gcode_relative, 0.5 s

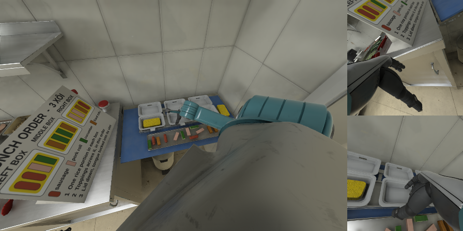R 363 -406 93, 24 12 -96, 44 -90 -1, 47, tips 15 4 125, 15 88 125, 6 44 74. L 281 237 41, 0 0 -100, -100 0 0, 96, tips 15 12 123, 21 -106 124, 4 -106 125. Base. Head -48 49. Camera 86 -57 628, 44 -48 -76, -74 -67 0

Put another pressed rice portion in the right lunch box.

T1 G91 G1 X-118.5 Y-95.0 Z-2.9 A-0.1 B-0.1 C-25.7 S46.2
